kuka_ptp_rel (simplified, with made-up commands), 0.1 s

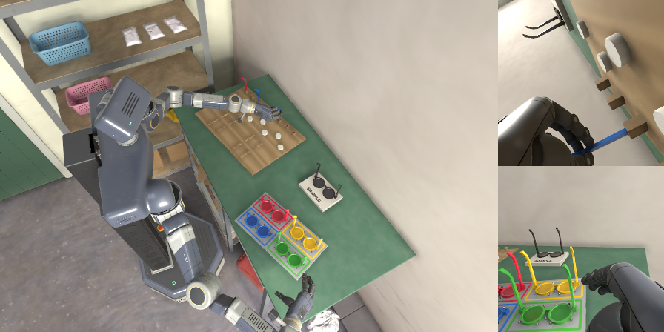R joints 79 70 -52 26 114 -102 -49, 411 -557 117, 8 75 -66, 96 12 24, 96, tips 15 -12 123, 21 106 124, 4 106 125, -13 107 122, -28 104 102. L joints 52 63 -90 69 -31 9 12, 721 244 97, 96 16 -23, -17 99 0, 2, tips 15 -38 125, 24 -55 126, 6 -55 125, -9 -40 63, -21 -40 57. Torso joints 576. Base. Camera 176 -744 1274, 20 52 -83, 93 -36 0

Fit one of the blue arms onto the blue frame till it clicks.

L: PTP_REL {A1 0.27, A2 1.47, A3 -0.85, A4 0.93, A5 0.50, A6 -0.65, A7 1.14}
L: GRIP(0.0)
